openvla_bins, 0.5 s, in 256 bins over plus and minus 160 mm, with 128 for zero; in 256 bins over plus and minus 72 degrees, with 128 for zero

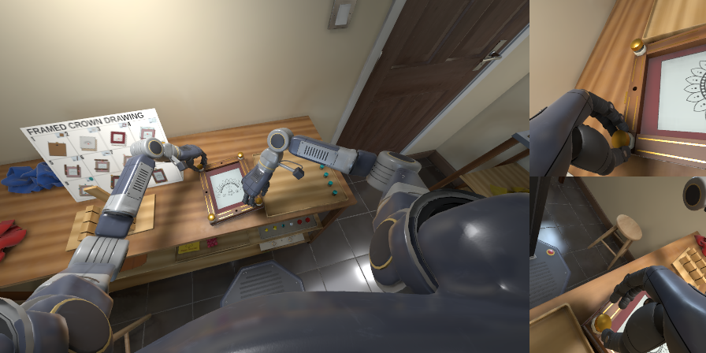R -24 78 643, 0 54 84, -73 58 -36, 35, tips 15 22 124, 24 72 125, 6 72 125, -10 40 66, -22 39 59. L -278 -43 757, 0 53 85, -57 70 -44, 15, tips 14 -31 125, 24 -61 125, 7 -63 125, -10 -43 56, -22 -42 51. Base. Head -13 57. Camera 1467, 0 -54 -84

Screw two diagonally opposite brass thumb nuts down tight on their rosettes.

130 129 132 128 128 128 92 128 128 128 128 128 128 128 128 128 128 128 128 128 128 128 128 128 128 128 128 128 2 128 128 128 128 128 128 129 127 128 128 128 128 128 128 128 128 128 128 128 128
